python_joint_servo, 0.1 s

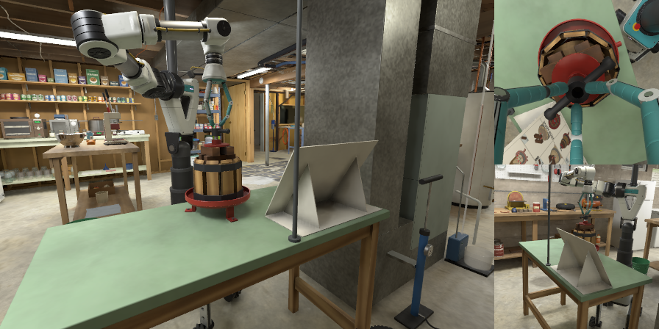R joints 117 67 -101 119 -76 98 138, 385 -262 337, -1 -2 -100, -5 100 -2, 25, tips 0 -19 199, 16 9 200, -16 9 200. Torso joints 383. Base. Camera 865 -1029 342, -41 89 -18, 91 42 -1
arm.servo_j([2.036, 1.177, -1.761, 2.068, -1.332, 1.707, 2.408])
arm.gripper.move(0.025)
arm.move_thumb(0.000, -0.019, 0.199)
arm.move_index(0.016, 0.009, 0.200)
arm.move_middle(-0.016, 0.009, 0.200)
torso.move(0.383)
base.move(0.000, 0.000, 0.000)

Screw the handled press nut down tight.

arm.servo_j([2.013, 1.198, -1.728, 2.077, -1.334, 1.726, 1.974])
arm.gripper.move(0.012)
arm.move_thumb(0.000, -0.015, 0.198)
arm.move_index(0.011, 0.006, 0.198)
arm.move_middle(-0.010, 0.006, 0.198)
